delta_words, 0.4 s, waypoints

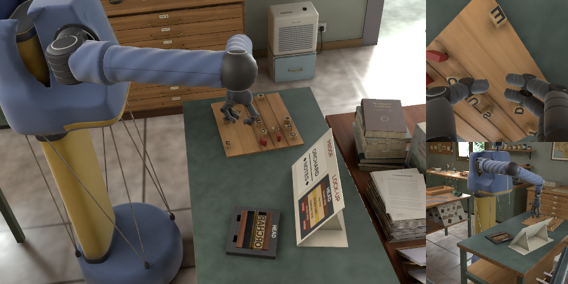R 25 1232 1590, 0 100 0, -85 0 52, 27, tips 0 -25 159, 15 24 160, -15 24 160. Camera 1289, -5 64 77, 100 7 0

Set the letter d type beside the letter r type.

R left 10 down 4 away 101 cw 4 close 1t500500500i500500500m500500500
